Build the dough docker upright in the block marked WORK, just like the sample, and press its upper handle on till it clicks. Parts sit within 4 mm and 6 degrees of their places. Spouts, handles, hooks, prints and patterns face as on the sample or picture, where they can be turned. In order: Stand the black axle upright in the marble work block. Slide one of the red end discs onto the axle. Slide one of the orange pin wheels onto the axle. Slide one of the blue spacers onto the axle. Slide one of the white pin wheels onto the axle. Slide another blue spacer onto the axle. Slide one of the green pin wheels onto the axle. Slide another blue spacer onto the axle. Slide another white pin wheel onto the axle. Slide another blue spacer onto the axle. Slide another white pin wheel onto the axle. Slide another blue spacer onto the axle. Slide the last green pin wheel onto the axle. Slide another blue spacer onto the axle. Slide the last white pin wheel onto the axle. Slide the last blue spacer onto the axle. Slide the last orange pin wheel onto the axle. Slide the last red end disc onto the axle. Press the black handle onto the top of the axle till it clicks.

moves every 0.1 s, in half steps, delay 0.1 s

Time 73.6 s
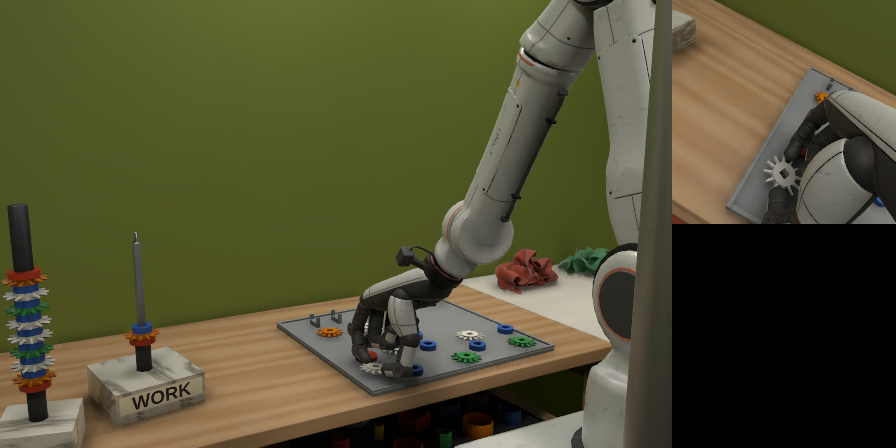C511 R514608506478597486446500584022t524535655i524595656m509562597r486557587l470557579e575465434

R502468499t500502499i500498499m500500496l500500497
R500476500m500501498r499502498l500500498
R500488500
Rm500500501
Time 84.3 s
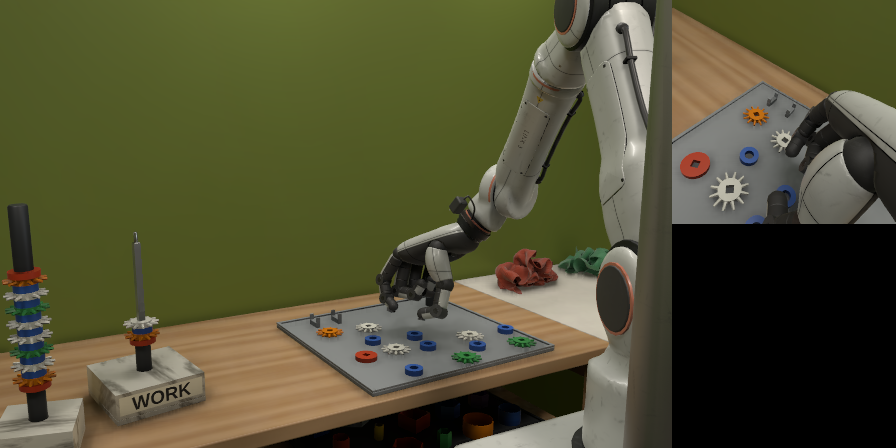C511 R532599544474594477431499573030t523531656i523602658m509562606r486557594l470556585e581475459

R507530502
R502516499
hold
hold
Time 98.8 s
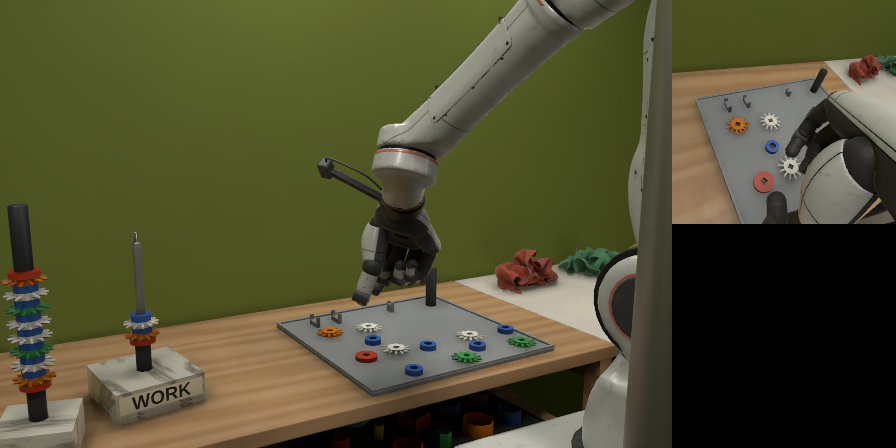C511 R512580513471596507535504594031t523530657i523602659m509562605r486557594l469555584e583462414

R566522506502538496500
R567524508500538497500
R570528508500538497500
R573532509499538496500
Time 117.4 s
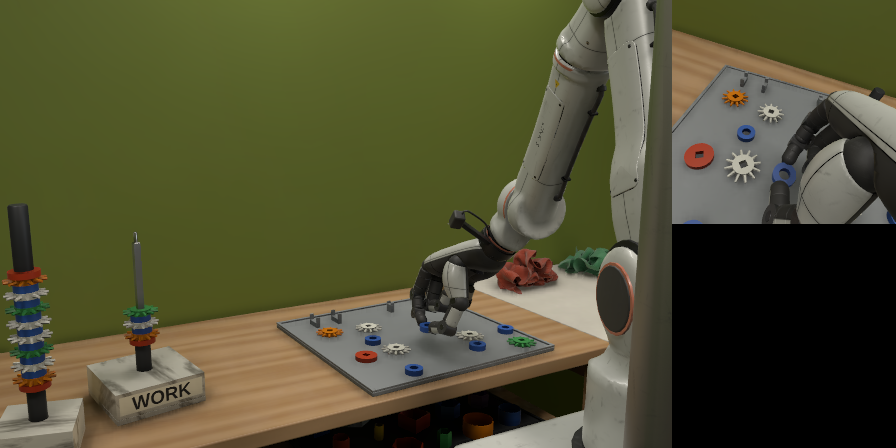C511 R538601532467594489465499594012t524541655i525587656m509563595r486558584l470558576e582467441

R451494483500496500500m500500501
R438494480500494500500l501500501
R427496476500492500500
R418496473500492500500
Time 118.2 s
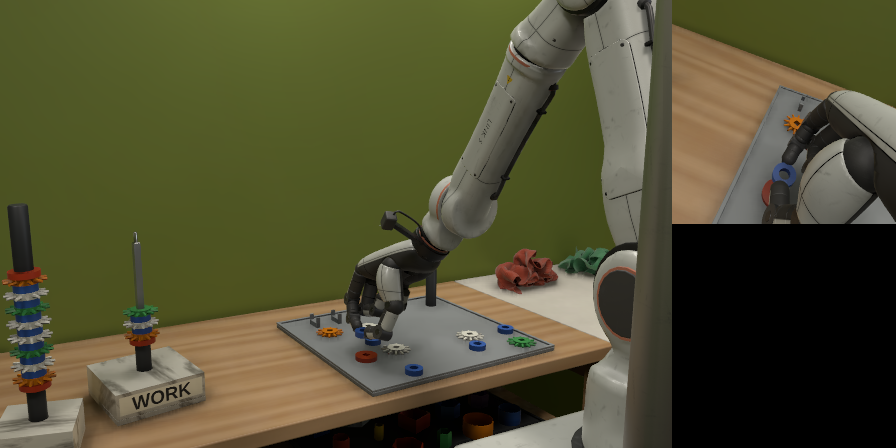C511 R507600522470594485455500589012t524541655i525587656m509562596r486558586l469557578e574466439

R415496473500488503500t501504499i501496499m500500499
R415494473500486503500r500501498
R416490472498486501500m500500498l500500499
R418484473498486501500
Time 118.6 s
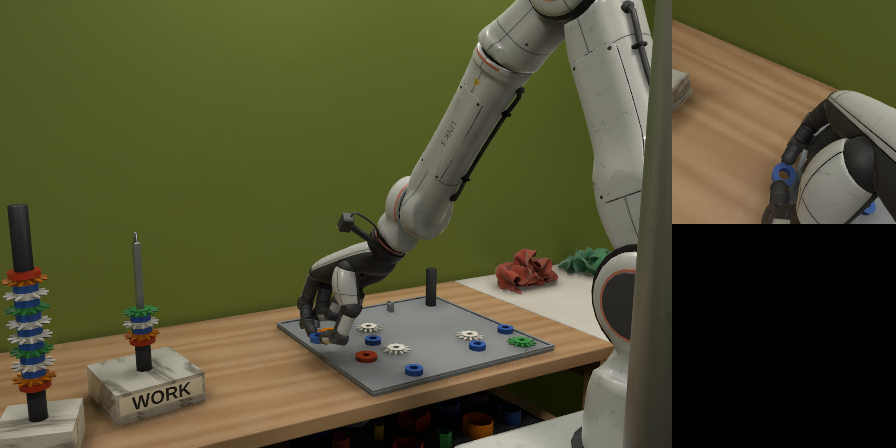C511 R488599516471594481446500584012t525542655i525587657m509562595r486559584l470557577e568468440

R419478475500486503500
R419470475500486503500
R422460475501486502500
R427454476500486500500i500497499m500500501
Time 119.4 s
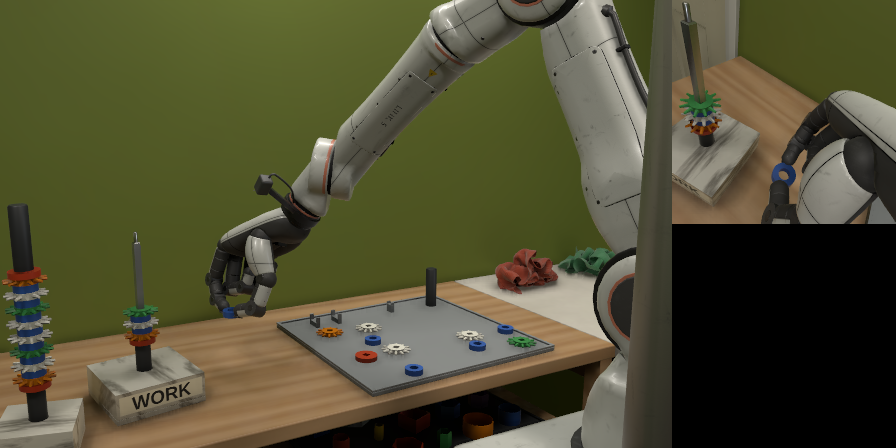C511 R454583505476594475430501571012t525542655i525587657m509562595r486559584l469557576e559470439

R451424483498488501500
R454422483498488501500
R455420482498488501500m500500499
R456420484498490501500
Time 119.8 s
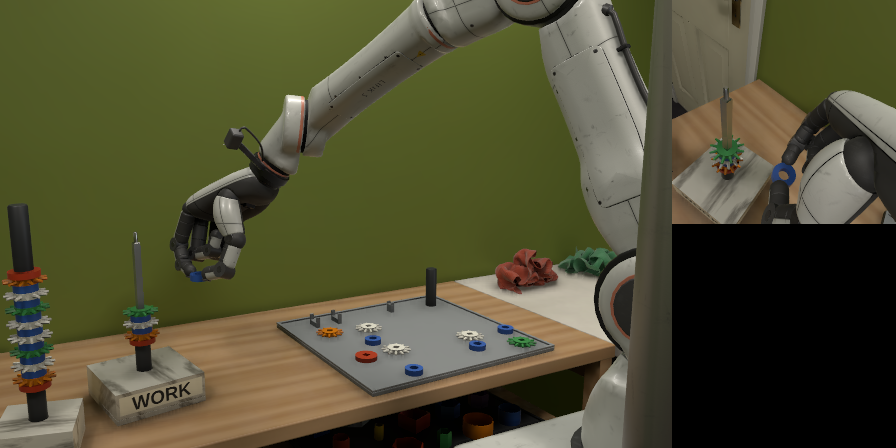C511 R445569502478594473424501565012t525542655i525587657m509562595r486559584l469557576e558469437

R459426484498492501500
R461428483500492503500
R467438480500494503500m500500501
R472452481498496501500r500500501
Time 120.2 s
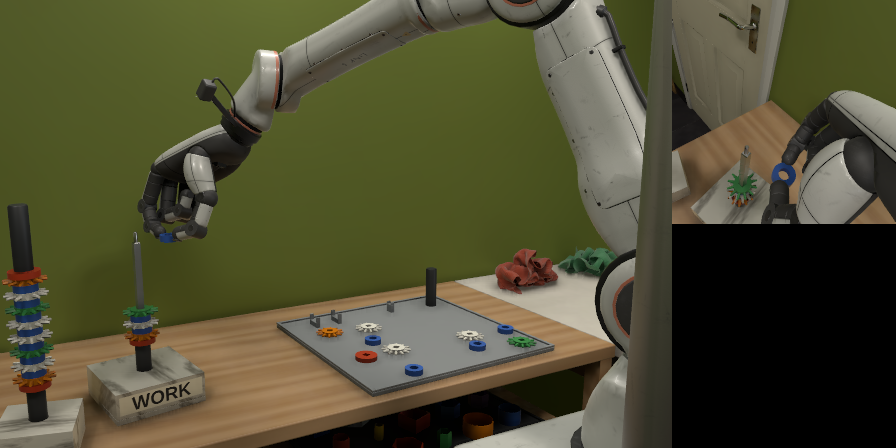C511 R435552498480594471420501560012t525542655i525587657m509562594r486559584l469557576e555470437

R478470482t500503499i500498499m500500502l501500501
R484482482
R491492489r499499501
R499496496
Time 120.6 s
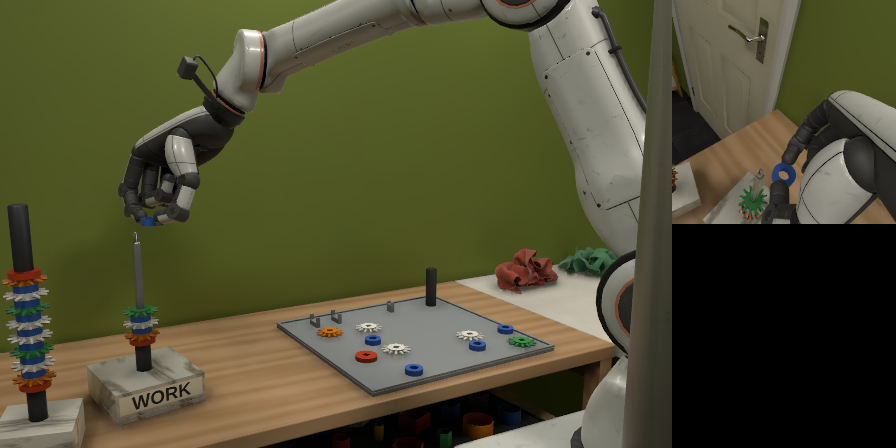C511 R429545493480593470419501558012t525542655i525587657m509562596r486559585l470557577e553471436

hold
hold
hold
hold
R503496500500498500500
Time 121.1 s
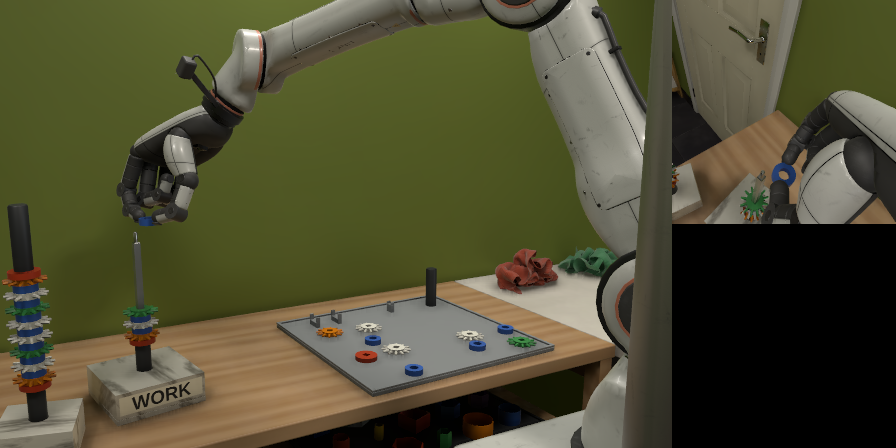C511 R429545493480593470419501558012t525542655i525587657m509562596r485558585l470557577e553471436

hold
hold
R504498499
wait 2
R497498490
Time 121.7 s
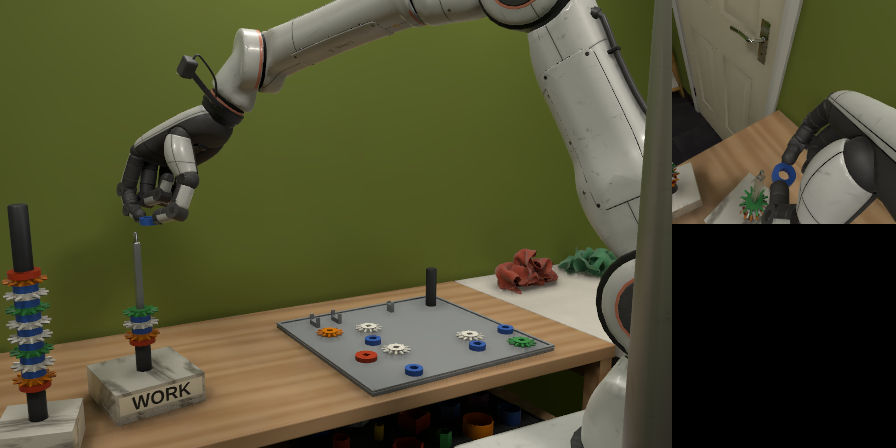C511 R429545494480593470418501558012t525542655i525587657m509562596r485558585l470557577e553471436

R491498482503500500500
R487498477
R487498477
R492500483
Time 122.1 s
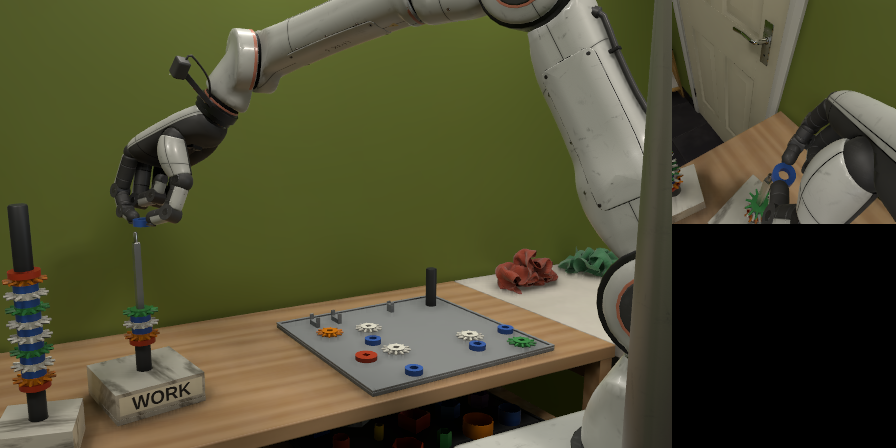C511 R427545491480594471418501558012t525542655i525587657m509562596r485558585l470557577e553470435

R497504490
R499506493
R502510496
R504512499
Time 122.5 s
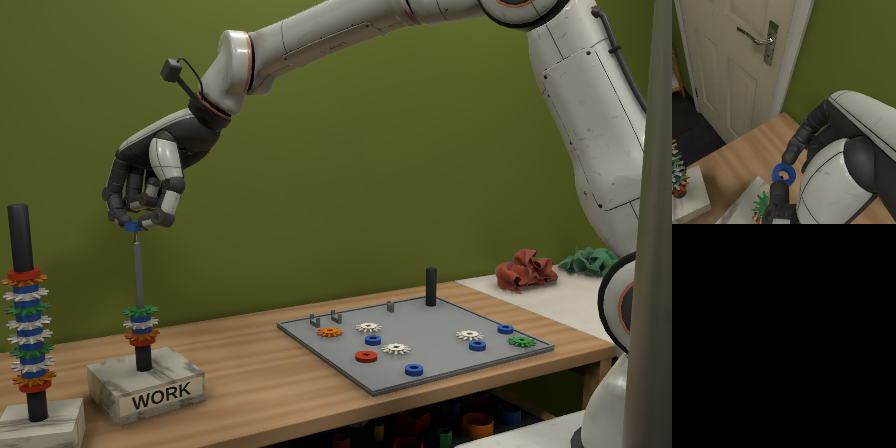C511 R425546488480594471418501558012t525542655i525587657m509562596r485558585l470557577e552471435

R506514498
R504512499
R500512500
R500512500
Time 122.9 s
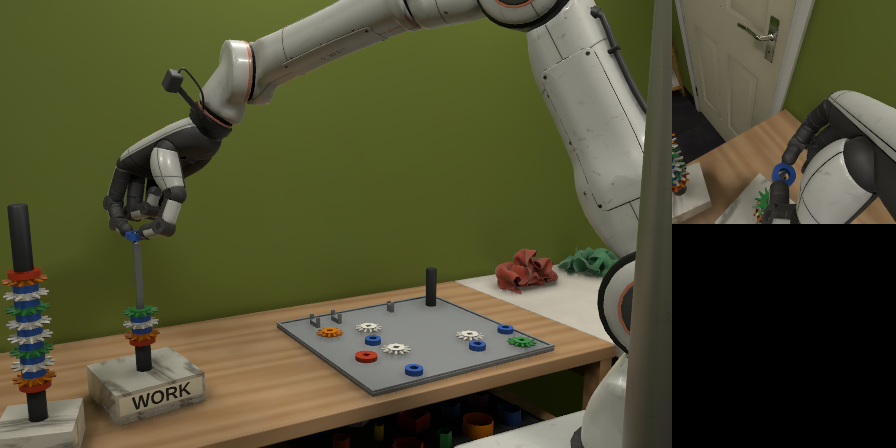C511 R426549488481594471418501558012t525542655i525587657m509562596r485558585l470557577e552471435

R502514499
R503518500
R503526500
R503538500
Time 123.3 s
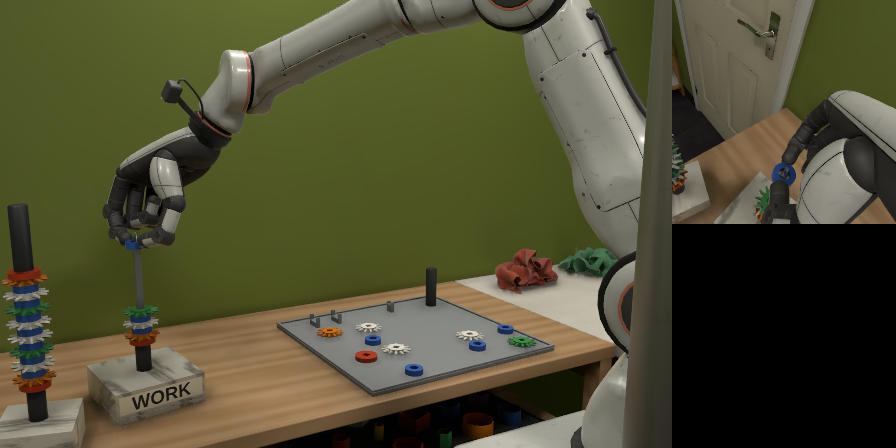C511 R425553488480594471418501558012t525542655i525587657m509562596r485558585l470557577e551471435

R503548498
R503556498
R504560499
R504556499
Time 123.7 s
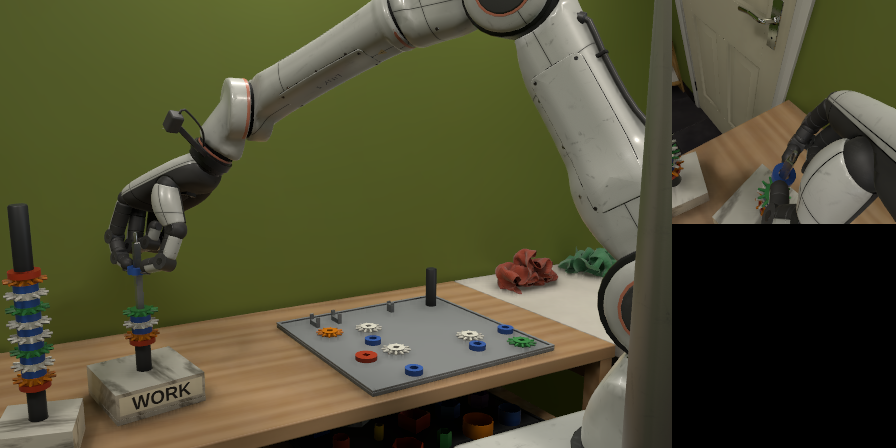C511 R425564488481594471418501558012t525542655i525587657m509562596r485558585l470557577e549473437

R503544500
R502528499
R504520499
R504508499
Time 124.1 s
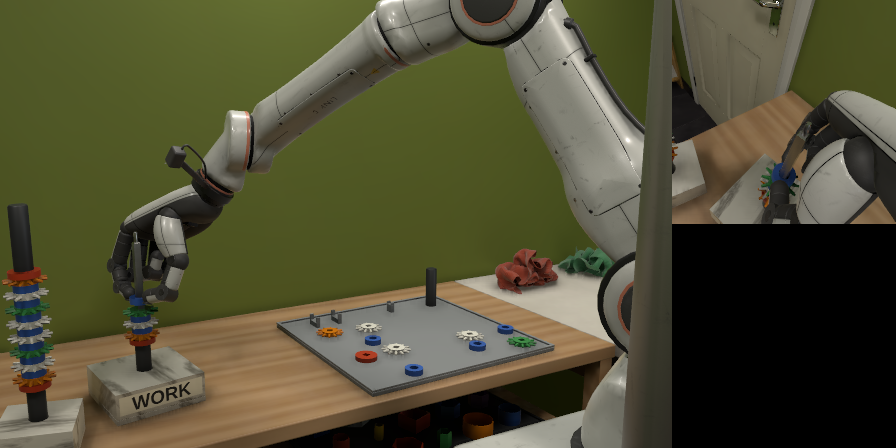C511 R425574488481594471418501558012t525542655i525587657m509562596r485558585l470557577e546475439

hold
R502498499
hold
hold
hold
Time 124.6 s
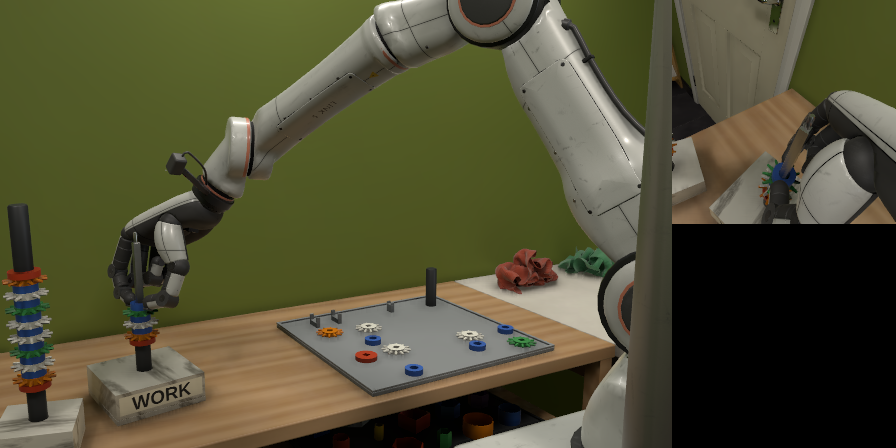C511 R425576488480594471418501558012t525542655i525587657m509562596r485558585l470557577e546475439

Rt500502500i500499500
R502496499t501500500i500499500l500500501
R502494499t500499500i500501500l500500501
R504492499t500498500i500502500l500500499
R508486507t500498500i500503500l501500499
R515480516t500497500i500503500
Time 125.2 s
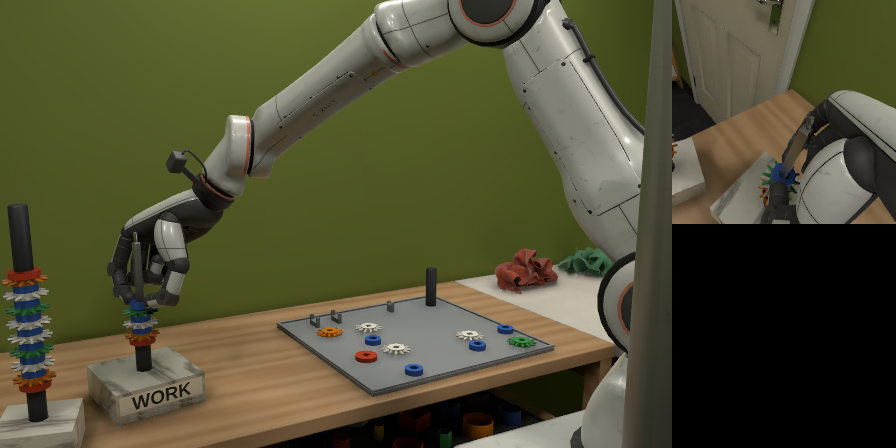C511 R425575488480594471418501558014t525540655i525589657m509562596r485558585l469557577e546475439

R525480531t499492500i499509499m500500504r500500503l501500502
R538484541t497490505i498512502m500499506
R554494546500502500500t498494502m500499507r500500503l500500502
R570500547r500500503l500500502
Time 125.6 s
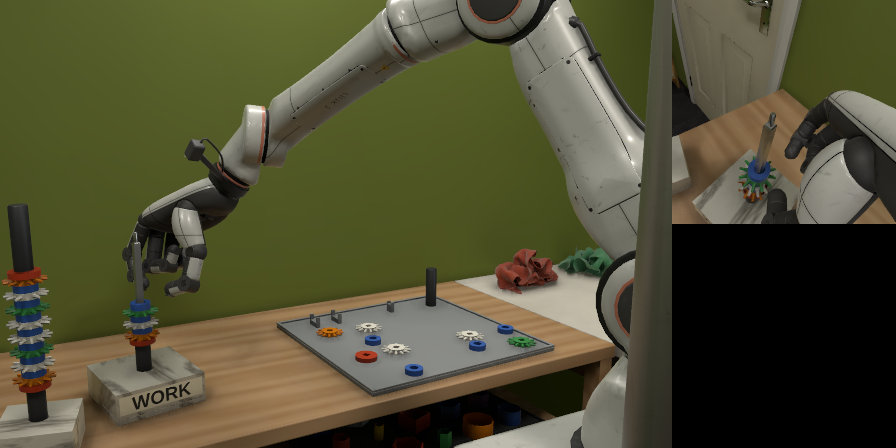C511 R430572495480594471418501558026t524532657i524598657m509562600r485558587l469557579e549474440

R584506545502504499500m499500503r500500503l500500502
R596512544502504496500r500500503l501500502
R599514539502504496500r500500503l501500502
R603516536503506498500r500499502l501500502
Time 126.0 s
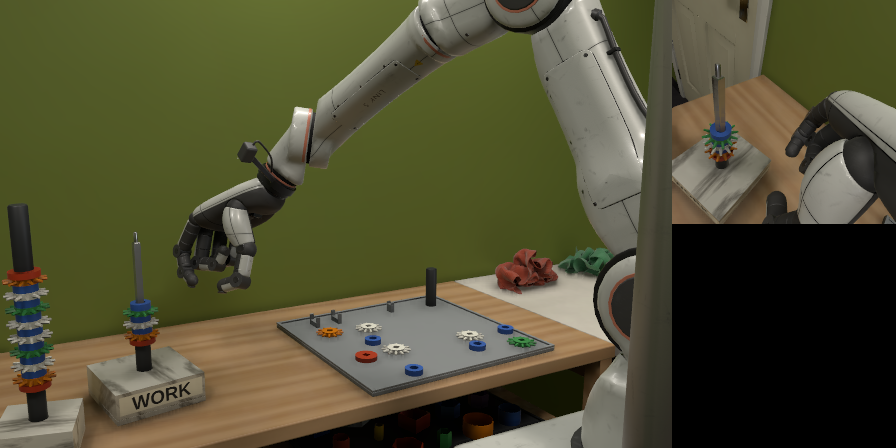C511 R450574506480594473420501560030t523530657i523603659m508561605r486558591l469557582e556471441

R603516533503506498500r500499502l500499502
R603518533502506496500
R603518536502506496500l501499501
R601518535503506495500
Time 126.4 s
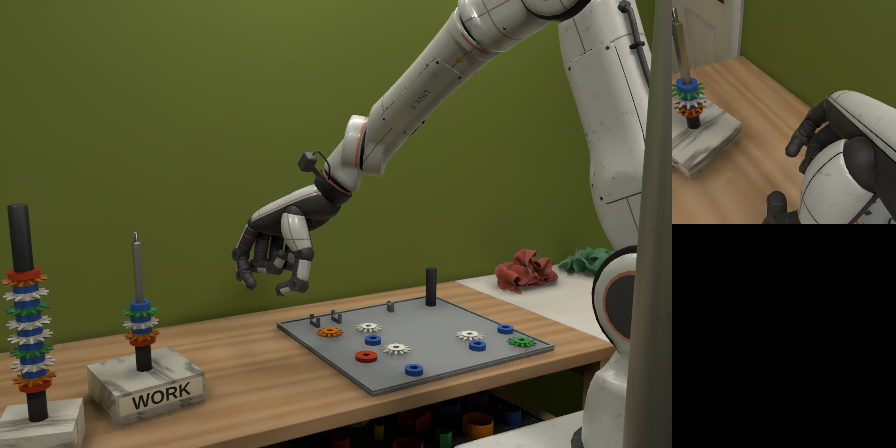C511 R472578514480595476423500564030t523530657i523603659m508561605r486557594l469556584e565468439

R603518533503506495500
R602518532502506496500
R603518533502508496500
R603518533503508495500
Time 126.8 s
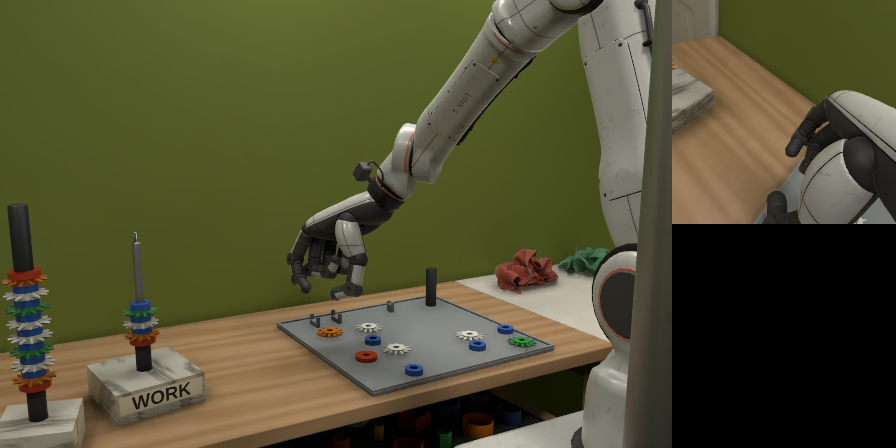C511 R494582522480596479427500568030t523530657i523603659m508561605r486557594l470556584e571466438

R603520533503508495500
R602520532503506495500
R602520532503506495500
R601520535503506495500
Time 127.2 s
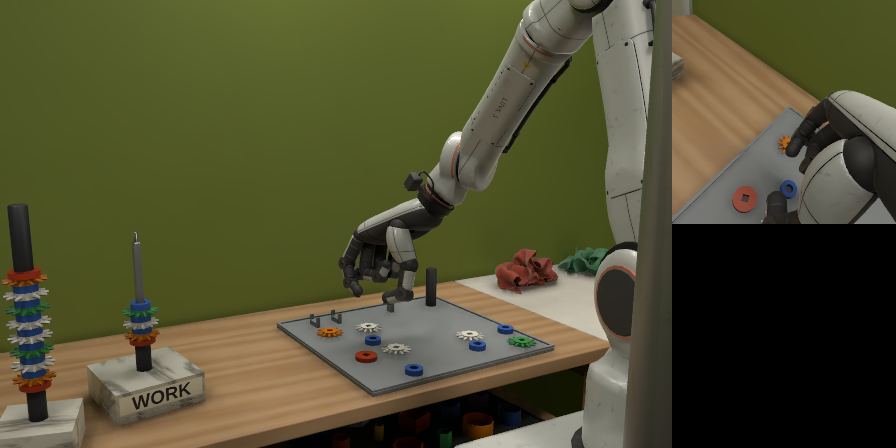C511 R514586529481597482431500572030t523530657i523603659m508561605r486557594l470555584e577466439

R600522533502506496500
R603524533502506496500
R600524533503506498500
R596528534503506498500
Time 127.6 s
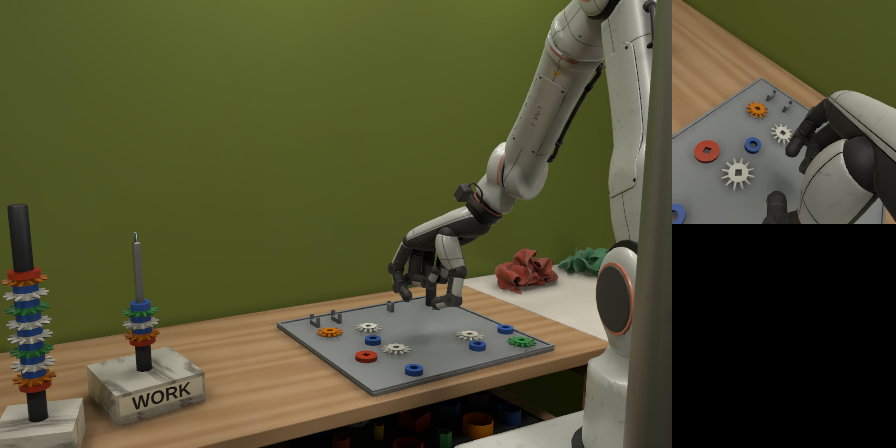C511 R536591536482597485434499575030t523530657i523603659m508561605r486557594l470555584e581467443

R586534529502504496500
R577542526502504496500
R552546517
R533548510
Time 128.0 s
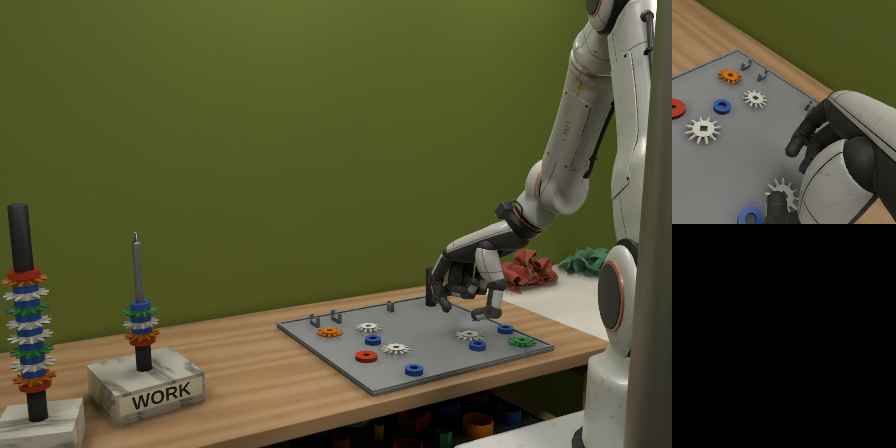C511 R557600544483598488437499578030t523530657i523603659m508561605r486557594l470555584e587470451

R515542503
R506532501
R502516499
R499504498
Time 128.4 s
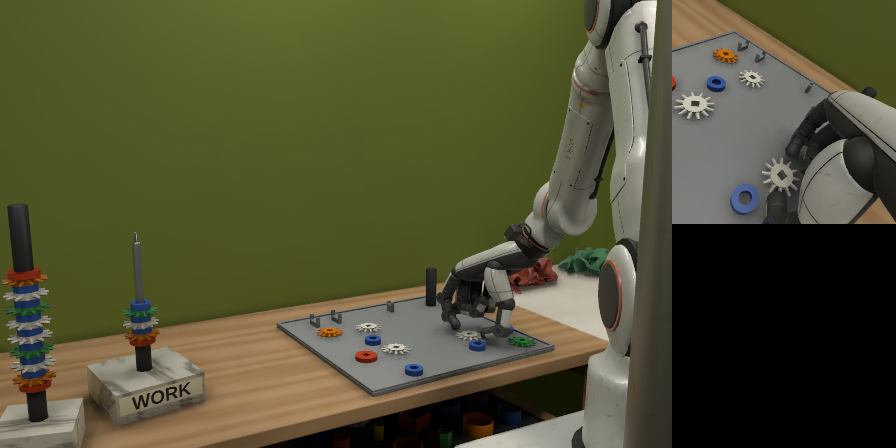C511 R561608545483598487437499578030t523530657i523603659m508561605r486557594l470555584e589474458

hold
hold
R500498497
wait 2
R498498497
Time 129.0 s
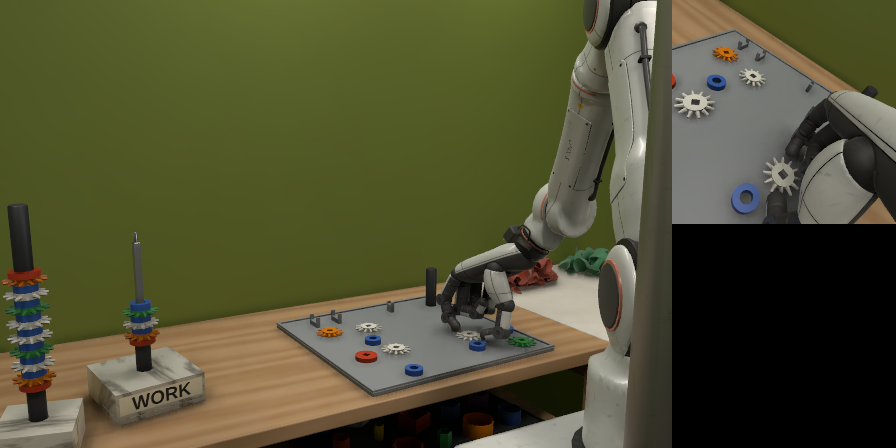C511 R560608545483598488437499578030t523530657i523603659m508561605r486557594l470555584e589474458

hold
hold
hold
R502508499t501505497i501495497
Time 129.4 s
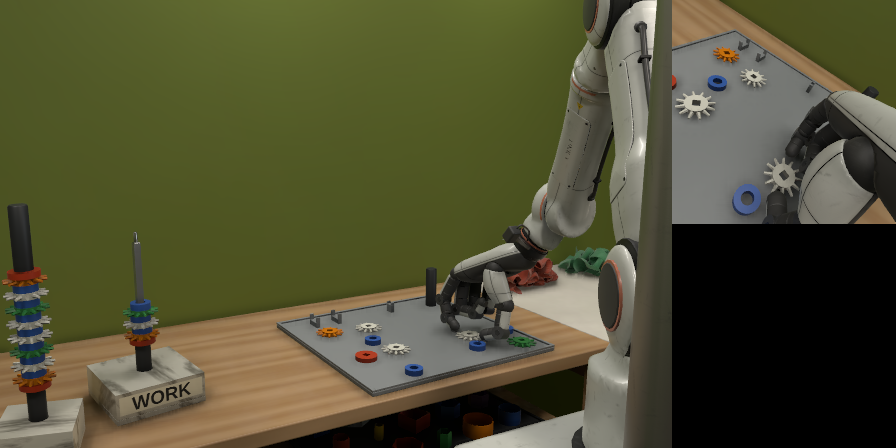C511 R560608545483598488437499578030t523530657i523603659m508561605r486557594l470555584e588474458

R502514499
R500512497
Rt500502500i500495500
Ri500500501
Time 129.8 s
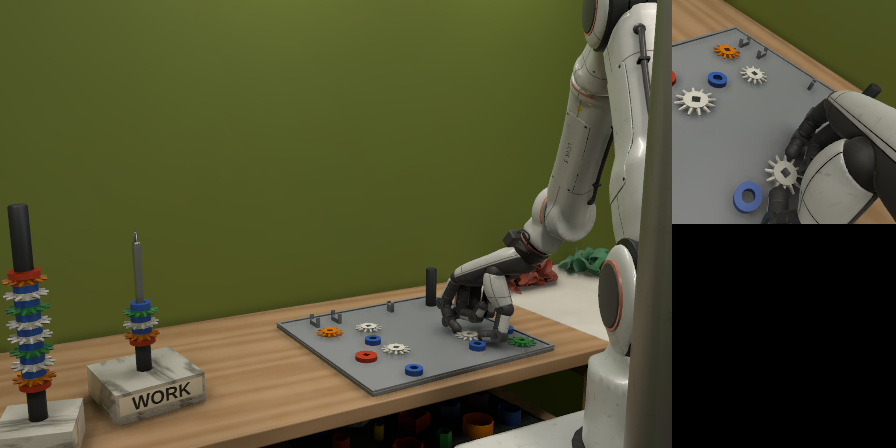C511 R560610545483598488437499578024t524535654i524598656m508561605r486557594l470555584e589475459

Rt500504500i500499500r500500499
Rt500505499i500498499m501500496r500500496l500501497
R499502498m501500495l501500496
R500494500i500497499m500500495r500500496l501501496
R500484500m500500496r500500496l500501497
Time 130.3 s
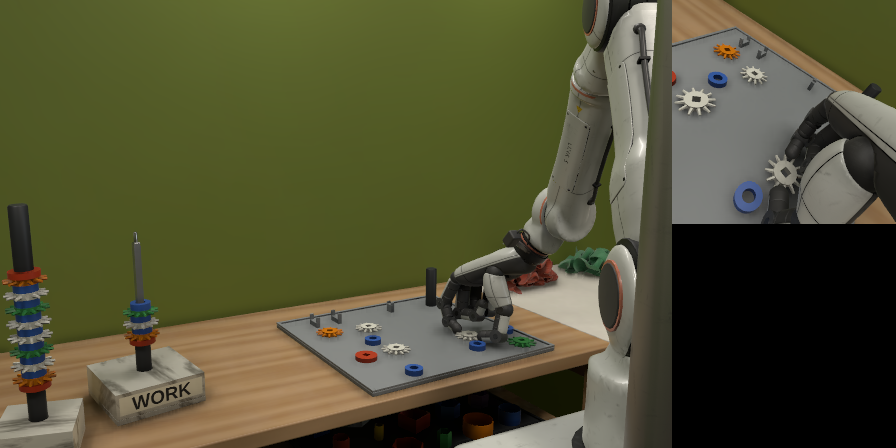C511 R560610545483598488437499578022t524536654i524598656m509561601r486557590l470556581e589475459

R500470497
R500462497m500501497r500501497l500501498
R499464498
R500474500
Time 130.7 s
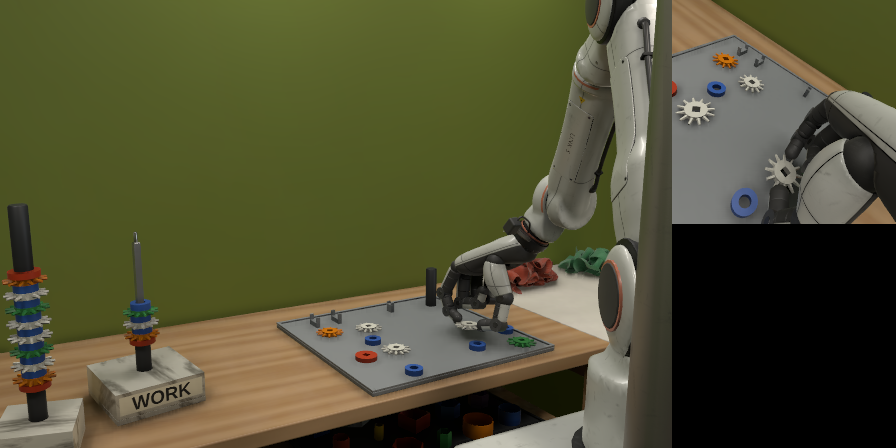C511 R560605545483598488437499578021t524537654i524597656m509562597r486557587l469557578e588473455

R502486499t500503499i500497499r500501499
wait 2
Rm500500499r500501498l501500499
Rt500502500i500498500
hold
R492492496i500497499
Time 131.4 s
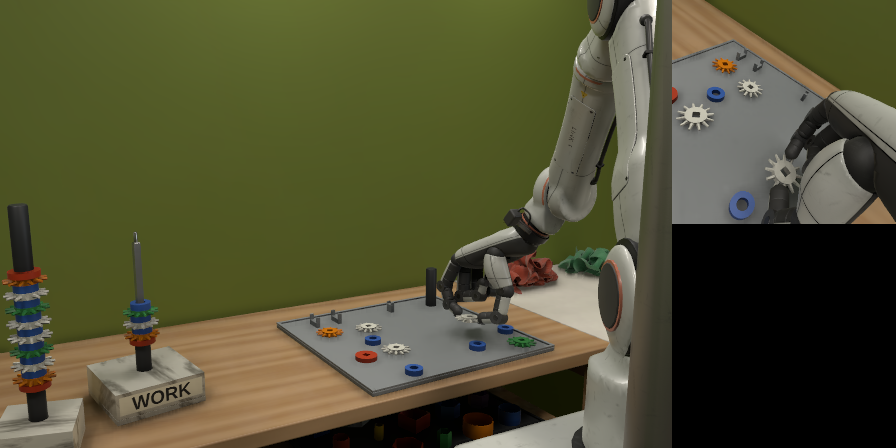C511 R560602545483598488437499578022t524537654i524597656m509562595r486559584l470558576e588472453

R482478494t500503499m500500499
R467468488500498500500
R452462482500496500500
R437460476502494499500l500500499
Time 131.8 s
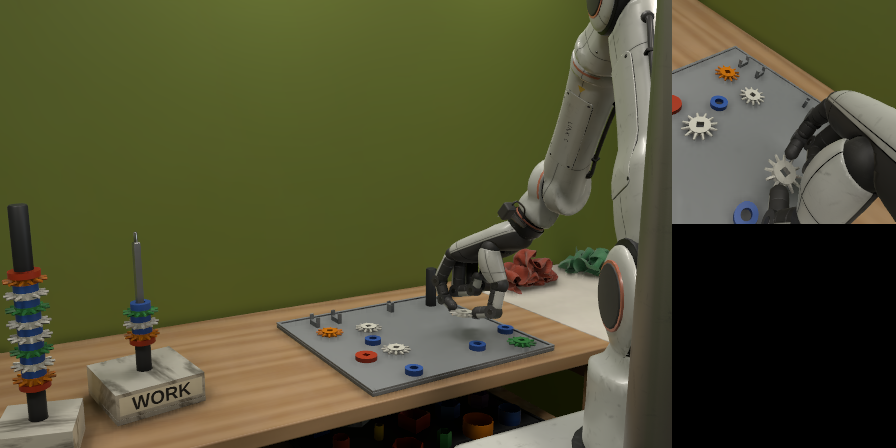C511 R556598544483598488437499578022t524537654i524597656m509562594r486559584l470558576e587470450

R422456472502494499500
R414456469501492502500t501504499i501496499m500500499r499501499
R410456467501490502500
R408456468501490502500
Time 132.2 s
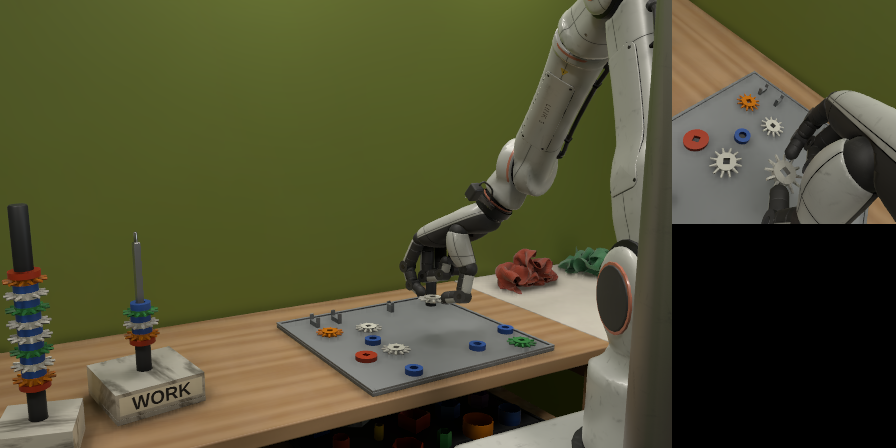C511 R540589538485598488433499574022t524537654i524597656m509562594r486559583l469558575e582466441

R407456466501488502500t500504499m500500501l501500501
R404456466501488502500r500499501
R404456466500488503500m500500502
R404458466500488503500r500499501
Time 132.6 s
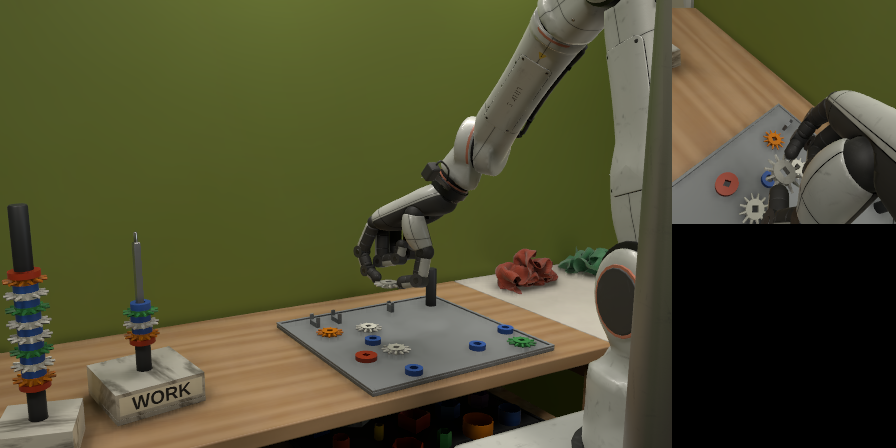C511 R522581531486598488428498569021t524537654i524597656m509562594r485560583l469558576e578465434

R407458466502488503500r500500501l501500501
R407456466502488503500
R407458466501486502500
R407458466501486502500
